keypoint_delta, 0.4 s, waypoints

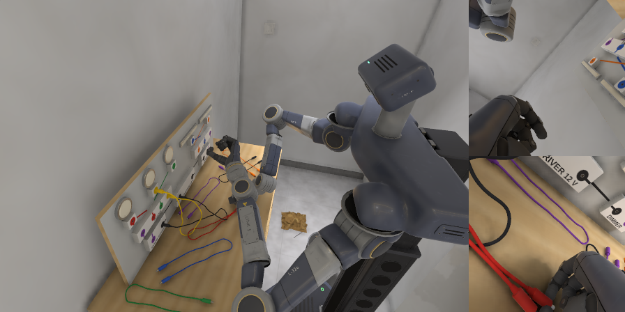R 56 882 817, 8 99 12, -81 0 59, 0, tips 17 35 105, 19 57 107, 6 44 66, -10 40 59, -21 40 54. L -66 493 734, -82 -19 54, -55 0 -83, 11, tips 17 -29 106, 18 -66 108, 7 -43 74, -10 -40 66, -21 -39 59. Base. Camera 878, 1 59 80, 100 -2 0

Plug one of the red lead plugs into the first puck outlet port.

R499481495504500498496500503t501509496i501492496m500501497r500501498l500501498 L508525479503500503498500495t500500500i500500500m500500500r500500500l500500500 B500500500
